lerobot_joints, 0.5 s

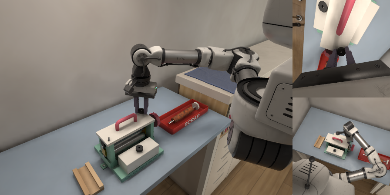R joints 64 96 -81 122 -81 94 -67, 646 -21 150, 0 0 -100, 82 57 0, 24. Torso joints 658. Base. Camera 182 360 555, 65 -57 -50, -66 -75 0
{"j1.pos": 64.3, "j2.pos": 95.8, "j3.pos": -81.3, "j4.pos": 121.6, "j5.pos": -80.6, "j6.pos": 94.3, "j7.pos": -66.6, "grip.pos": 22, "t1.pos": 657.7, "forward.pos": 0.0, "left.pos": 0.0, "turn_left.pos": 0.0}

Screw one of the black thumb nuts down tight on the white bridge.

{"j1.pos": 64.9, "j2.pos": 101.0, "j3.pos": -84.3, "j4.pos": 121.5, "j5.pos": -77.7, "j6.pos": 89.1, "j7.pos": -0.2, "grip.pos": 0, "t1.pos": 657.7, "forward.pos": -0.2, "left.pos": 0.0, "turn_left.pos": 0.0}
